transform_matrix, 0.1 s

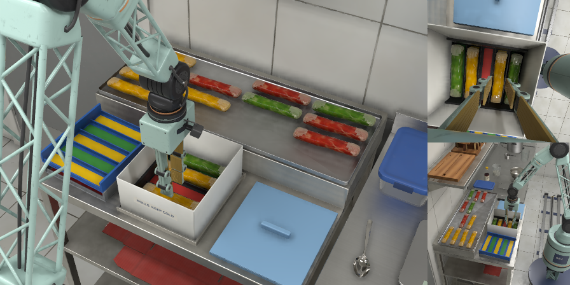R 31 -496 92, 0 0 -100, -1 100 0, 40. Base. Camera -560 349 1209, 35 -63 -69, -88 -48 0
matrix: -1.000 -0.009 0.004 0.031 -0.009 1.000 -0.001 -0.496 -0.004 -0.001 -1.000 0.092; gripper: 0.040
base: 0.000 0.000 0.000

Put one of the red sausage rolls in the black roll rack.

matrix: -1.000 -0.009 0.004 0.030 -0.009 1.000 0.002 -0.498 -0.004 0.002 -1.000 0.127
